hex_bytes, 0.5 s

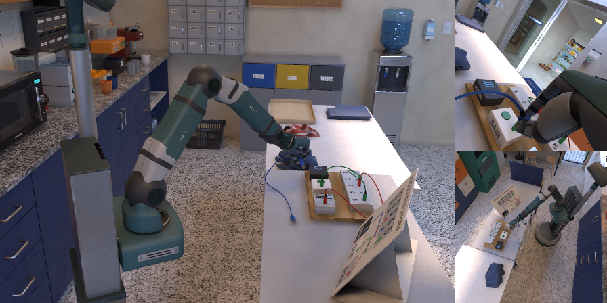R 283 671 1565, 20 93 31, 82 -33 47, 1, tips 17 35 124, 16 58 125, 6 45 63. Base. Camera 855, 0 38 93, 100 -1 0

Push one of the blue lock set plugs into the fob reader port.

9AFB939AB7B6B09B60FE680D8687BF8187AB7BC800800800800800800
